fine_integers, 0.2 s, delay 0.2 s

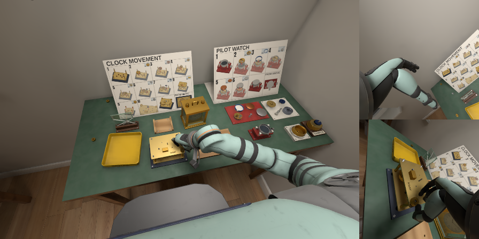R 325 -80 85, 0 0 -100, 77 64 0, 11, tips 7 23 90, 14 57 91, 6 36 63. L 538 191 565, 0 0 -100, -100 0 0, 81, tips 13 10 103, 18 -89 104, 3 -90 105. Base. Head -12 53. Camera 78 -18 652, 57 -12 -82, -21 -98 0
32492,-7981,8463,-13271,-28465,63,1114,749,2276,9016,1436,5673,9150,563,3627,6258,53751,19058,56468,22221,-22206,-39,8060,1270,1030,10332,1784,-8903,10426,342,-8952,10525,0,0,0,-2079,9313

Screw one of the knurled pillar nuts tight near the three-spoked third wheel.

31604,-8317,8371,-13311,-28422,41,1219,2072,2189,8979,1433,5710,9155,564,3629,6269,53589,19224,56521,22222,-22205,3,8060,1270,1030,10332,1784,-8902,10426,343,-8952,10525,-13,15,0,-2078,9307
